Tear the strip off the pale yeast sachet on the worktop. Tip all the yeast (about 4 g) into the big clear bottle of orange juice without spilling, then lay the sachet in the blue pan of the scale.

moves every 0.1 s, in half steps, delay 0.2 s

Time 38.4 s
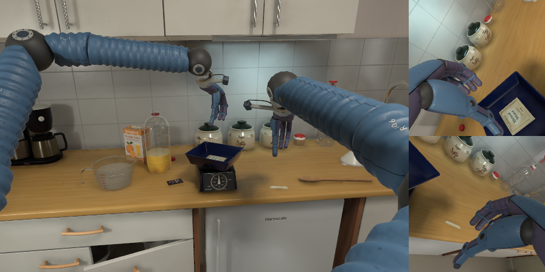C518 R559574442500600500540500592060t515504643i523579642m506579642r489579637e560533297 L512557478499600500450500413078t515505642i523412642m506412642r490411637e377493437

hold
hold
hold
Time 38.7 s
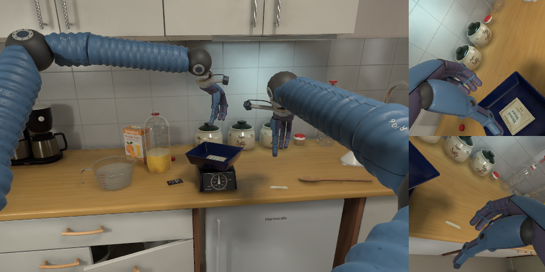C518 R559574442500600500540500592060t515504643i523579642m506579642r489579637e560533297 L512557478499600500450500413078t515505642i523412642m506412642r490411637e377493437

done
